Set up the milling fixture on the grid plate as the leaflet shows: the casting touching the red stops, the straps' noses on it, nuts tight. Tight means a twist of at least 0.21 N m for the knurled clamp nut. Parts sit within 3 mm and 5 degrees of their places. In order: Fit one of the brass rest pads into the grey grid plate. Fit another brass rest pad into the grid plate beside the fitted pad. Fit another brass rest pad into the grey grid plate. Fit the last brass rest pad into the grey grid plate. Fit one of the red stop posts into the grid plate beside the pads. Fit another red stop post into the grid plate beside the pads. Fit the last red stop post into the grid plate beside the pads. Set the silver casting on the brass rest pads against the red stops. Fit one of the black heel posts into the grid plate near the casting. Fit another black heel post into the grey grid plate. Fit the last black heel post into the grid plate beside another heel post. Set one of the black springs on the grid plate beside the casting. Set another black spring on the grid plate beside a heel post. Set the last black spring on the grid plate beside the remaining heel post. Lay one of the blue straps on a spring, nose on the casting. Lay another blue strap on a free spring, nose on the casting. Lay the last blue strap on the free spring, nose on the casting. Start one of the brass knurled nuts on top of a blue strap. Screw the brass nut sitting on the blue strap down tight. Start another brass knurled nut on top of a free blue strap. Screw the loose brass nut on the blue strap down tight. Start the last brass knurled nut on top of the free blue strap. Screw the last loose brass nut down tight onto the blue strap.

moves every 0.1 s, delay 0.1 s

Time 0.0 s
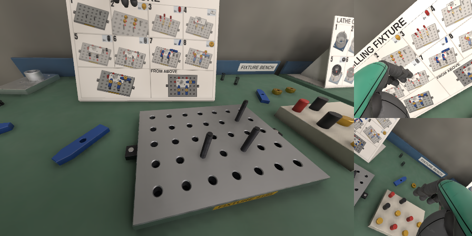C538 R587466265500600501487499599096t515488623i521606624m504606625r487607622l472604602e607485195 L477493314500600500514500401096t515512623i521394624m504394625r487393622l472396602e419489251 E492513

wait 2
L500501500
Re503498497 Le498497499
R500501500e506496495 Le497494498
Re507495494 L500499500e496492497
Re507494494 L500501500e496493497
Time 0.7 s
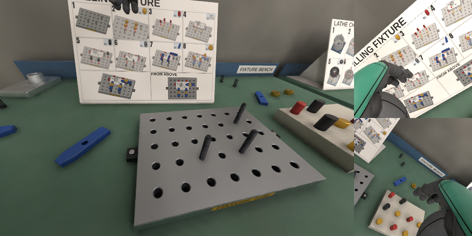C537 R586468267500600501487499599096t515488623i521606624m504606625r487607622l472604602e608487195 L477496316500600500514500401096t515512623i521394624m504394625r487393622l472396602e418490252 E492513

Re508493493 Le495492497
Re509492493 L499501501e495490496
Re509491492 Le495488495
R500501500e510491492 Le495487495
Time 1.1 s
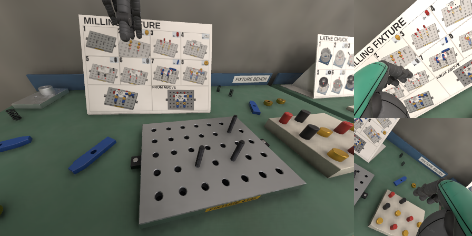C535 R586478271500600501486499599096t515488623i521606624m504606625r487607622l472604602e612492196 L476506320500600500514500401096t515512623i521394624m504394625r487393622l472396602e415494254 E492513

Re511490491 Le495486494
Re511489491 Le495485494
Re510488491 Le496484494
Re510488492 Le496484494
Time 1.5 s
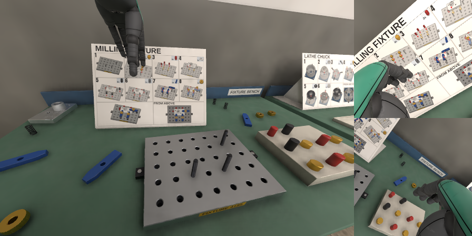C531 R585491278500600501486499599096t515488623i521606624m504606625r487607622l472604602e616500199 L475518326500600500514500401096t515512623i521394624m504394625r487393622l472396602e412500258 E492513

Re510488492 Le497484494
R499500500e510488492 Le497483494
Re509488492 L500500501e497483494
Re508488492 Le498483494
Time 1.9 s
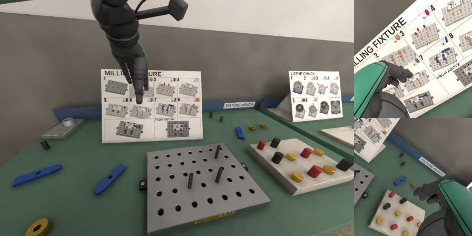C528 R584504285500600501486499599096t515488623i521606624m504606625r487607622l472604602e619508202 L474531333500600500514500401096t515512623i521394624m504394625r487393622l472396602e410506261 E492513

Re507488493 Le498484495
R500500499e507488493 Le498485495
Re506487492 L499500500e499484495
Re505486491 Le499484495
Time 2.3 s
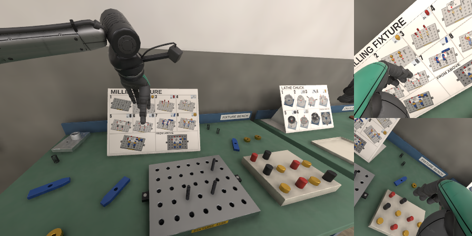C525 R583515290500600501486499599096t515488623i521606624m504606625r487607622l472604602e621515205 L473542338500600500514500401096t515512623i521394624m504394625r487393622l472396602e409512265 E492513

Re504485491 Le500484495
Re503484491 L500499500e500484495
Re503484491 Le500484496
R500499499e502483490 Le501484496
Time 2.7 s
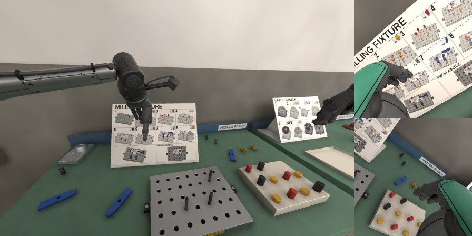C522 R582527296500600501486499599096t515488623i521606624m504606625r487607622l472604602e622521207 L472554344500600500514500401096t515512623i521394624m504394625r487393622l472396602e408517268 E492513

Re502482490 Le501484496
Re501483492 L499500500e501486497
Re501486493 L499499500e501489497
R499500500e500489495 L500500500500499500500e501492498
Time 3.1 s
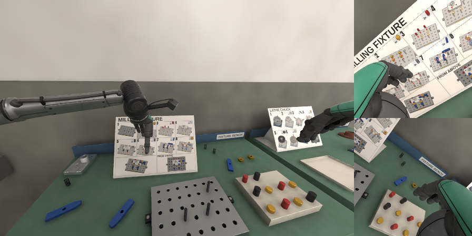C519 R581539301500600501486499599096t515488623i521606624m504606625r487607622l472604602e622524208 L471566349500600500514500401096t515512623i521394624m504394625r487393622l472396602e407521272 E492513

Re500491495 Le501492499
Re500492496 Le500494499
R500498499e500493497 L500498500e500495499
Re500495498 Le500496499
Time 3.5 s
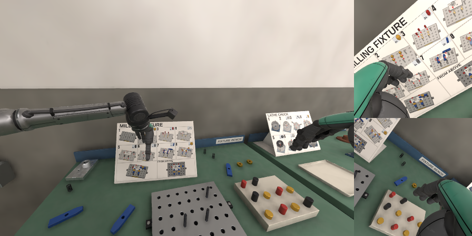C518 R581544303500600501486499599096t515488623i521606624m504606625r487607622l472604602e622525209 L471571351500600500515500401096t515512623i521394624m504394625r487393622l472396602e408523273 E492513

hold
hold
hold
hold
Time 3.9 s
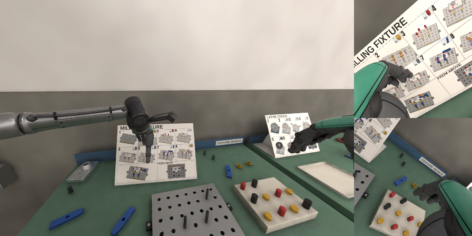C518 R581545304500600501486499599096t515488623i521606624m504606625r487607622l472604602e622526209 L471573352500600500515500401096t515512623i521394624m504394625r487393622l472396602e408524274 E492513

hold
hold
Rr500498500
Ri501500500m501500500r500475500l501490505
Ri502500500m502500500r501445484l504460505
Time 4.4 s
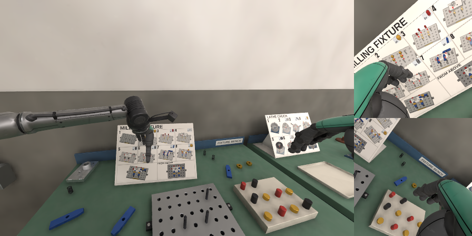C518 R581545303500600501486499599096t515488623i521606624m504606625r487601622l472603603e622526209 L471572352500600500515500401096t515512623i521394624m504394625r487393622l472396602e408524274 E492513

Rr502440459l507438484
Ri502500500r503460446l506447457
Rr501486461l503474455
Rr501498483l500497472
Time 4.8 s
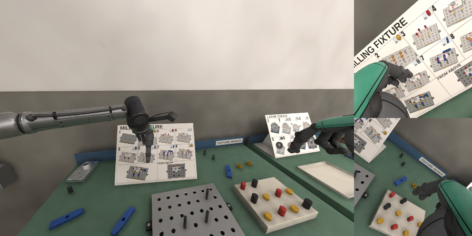C518 R581545303500600501486499599096t515488623i523605624m506606625r490540576l479538578e622526209 L471572352500600500515500401096t515512623i521394624m504394625r487393622l472396602e408524274 E492513

Rr500500495l500500493
R500500500500498500500t500503501i500494501m500497500l501501496 L497500498
R500504503500493500500t500509501i500488501m500491500l501500498 L488501492
R501509505500488500500t500511501i500486501m500488500 L477502486500499500500
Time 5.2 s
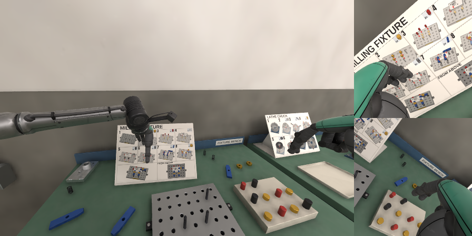C518 R581546304500600501481499598095t515491624i524599625m506603625r490540566l479539560e622527209 L469573350500600500515500401096t515512623i521394624m504394625r487393622l472396602e405524272 E492513

R500514508500480500500t500511500i500488500m500488500 L466504479500498500500
R500517510500474500500t500511500i500489500m500488500 L458506473500497500500e464503469
R501520511500472500500t500513500i500489500m500488500 L455507471
R501520511500472500500t500514500i500489500m500488500 L455506471500498500500
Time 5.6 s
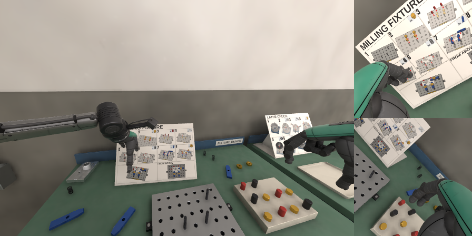C518 R582554308500600500449500586065t515506624i524584626m506587625r490540566l479539560e625532215 L452575340500600501518501402096t515512623i521394624m504394625r487393622l472396602e391527260 E492513

R501521512500472500500t500512500i500495500m501488500 L455508471499497500500
R501520512500471500500t500504500i500495500m501495500 L455507471499497500500
R501520512500471500500t500503500m500495500 L455507471
R501520512500471500500t500499500i500499500m500499500 L455507471499498500500
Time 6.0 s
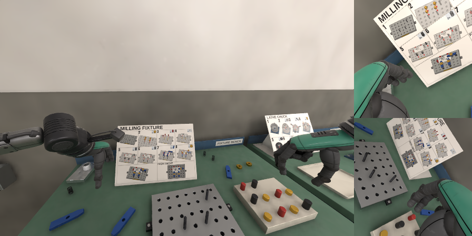C518 R582563314500600500417500556046t515515624i524576626m507577625r490540566l479539560e628536226 L433579327500600501521501402096t515512623i521394624m504394625r487393622l472396602e378534241 E492513

R501521511500472500500t500509499i499495499m500494499r500501499l500500498 L454507471499497500500
R501521511500472500500t500502500i500499500m500499500r500501500l500500499 L454506472
R501524512500471500500t500507499i500496499m500496499 L454506475500498501500
R501529512500472500500t500498500i500502500m500502500r500500501l500500501 L453507477500497500500
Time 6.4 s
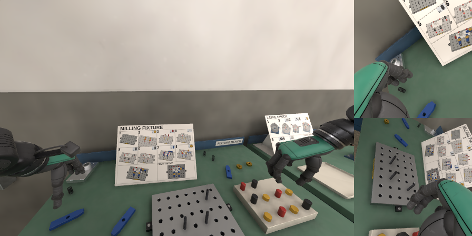C518 R582572319500600500401500516039t515520624i524574625m506574625r490541566l479539559e628542241 L413581315500600501525501403096t515512623i521394624m504394625r487393622l472396602e373543219 E492513

R501537511500475500500 L452507476499497500500
R501542508500479500500 L454506474499498500500e505520456
R501543505500485500500 L457506471500498500500e508523456
R500542504501490500500 L460506469500497500500
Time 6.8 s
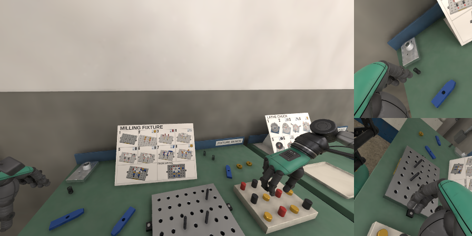C518 R583587322500600499401499487041t515519624i523575625m507575625r490540566l479539560e626545249 L396584304500600501528501404096t515512623i521394624m504394625r487393622l472396602e373548204 E492513

R500540503501493500500 L468505472
R500539501500496500500 L478504479
R501534501500498499500 L489502489
R501528501
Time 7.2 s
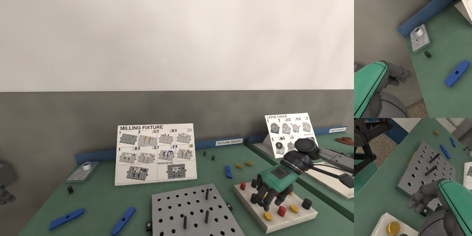C518 R583607324500600499403500477042t515519624i523575625m507575625r490540566l479539560e625550254 L383586294500600501530501405096t515512623i521394624m504394625r487393622l472396602e378556188 E492513

R500515500
L500499501500499500500
R500499499
hold
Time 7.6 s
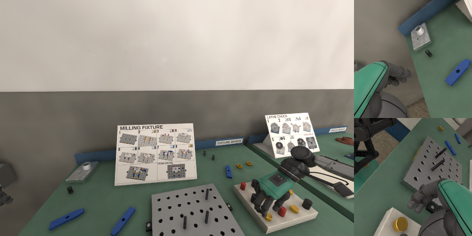C518 R583611323500600499403500477042t515519624i523575625m507575625r490540566l479539560e625551254 L383586294500600501531501405096t515512623i521394624m504394625r487393622l472396602e378556188 E492513

R500500500t500503500i500498500m500497500
R501503499500500501500t500504500i500496500m500496500
R502506498501500501500t500504500
R502509498t500504500i500496500m500496500
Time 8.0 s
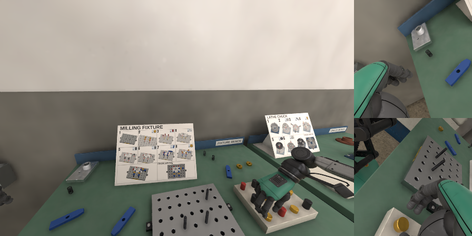C518 R583612323500600500403500477035t515522624i523572625m506572625r490540566l479539560e625551253 L383586294500600501531501405096t515512623i521394624m504394625r487393622l472396602e378556188 E492513

R501510498i500496500m500496500
R500509499t500503500
R500506500t500510498i500496499m500496499r500500499l500500499 L500500500
R500503500t500501500i500499500m500499500r500499500l501500500
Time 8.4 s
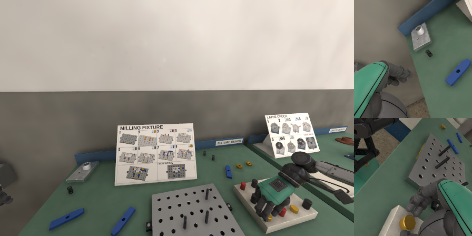C518 R583616323500600500403500477026t515526624i523568625m506568625r490540566l478539560e625551253 L383586294500600501531501405096t515512623i521394624m504394625r487393622l472396602e378556188 E492513

Rt500506499i500497500m500497500r500500499l500500499
Rt501515496i499492499m499492498r500500497l500500498
Rt502523493i499488497m499489496l501500497
Rt500494502i501503501m500503501r500500501l500500501
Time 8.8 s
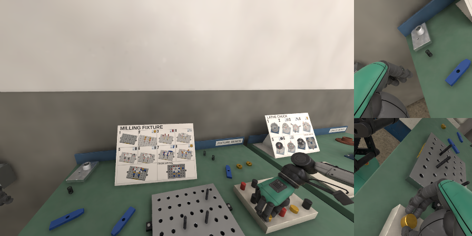C518 R583616323500600500403500477017t516532623i523563625m506564624r490540564l479539558e625551253 L383586294500600501531501405096t515512623i521394624m504394625r487393622l472396602e378556188 E492513

Rt500496502i501502501m501501501
Rt500505499i500498500m500497500r500500501l500500501
Rt501518495i499491498m500491497r500500497l501500497
Rt502522493i498489497m499489496r500500497l501501497
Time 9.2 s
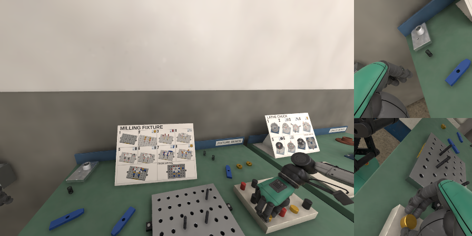C518 R583616323500600500403500477018t516531624i524563625m506564625r490540565l479539558e625551253 L383586294500600501531501405096t515512623i521394624m504394625r487393622l472396602e378556188 E492513

R500499500m500489496r500500497
R500489500i499491497r500500497l501501498
R499477500l500500498
R496469500t501519493r500500497l500500498
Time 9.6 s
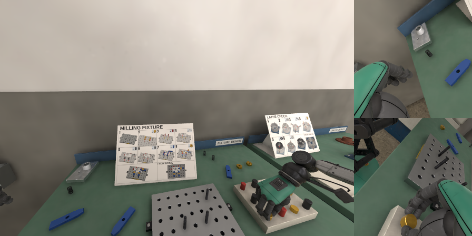C518 R583611323500600501403500477016t516532624i524562625m507563625r490540561l479540555e625550252 L383586294500600501531501405096t515512623i521394624m504394625r487393622l472396602e378556188 E492513

R490467500r500500497l500500498
R475474501
R459484502r500501498l500501498
R449493503
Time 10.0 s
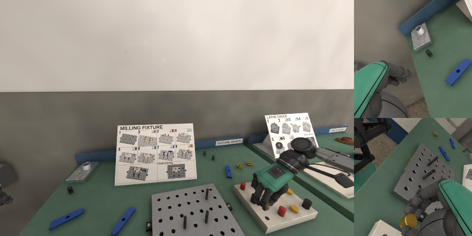C518 R573601323500600501403500477016t516532624i524562625m507564625r490540558l479540553e624550255 L383586294500600501531501405096t515512623i521394624m504394625r487393622l472396602e378556188 E492513

R446496503e491508522
R445498502r499501499l500501499
R445498501
R445498501
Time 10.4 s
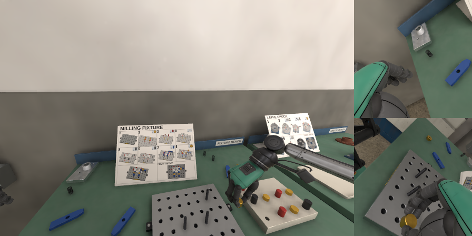C518 R552600324500600500403500477016t515532624i524562625m507564625r490541557l478541552e621554262 L383586294500600501531501405096t515512623i521394624m504394625r487393622l472396602e378556188 E492513

R445497502r500501499
R445498502e478509530
R445498502e475507531
R447501502e473508529
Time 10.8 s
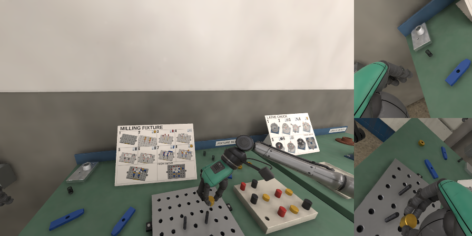C518 R528599324500600500403500477016t515532624i524562625m507564625r490542556l478542551e612559275 L383586294500600501531501405096t515512623i521394624m504394625r487393622l472396602e378556188 E492513

R450506501e472509526
R460517501
R471528501
R483531500
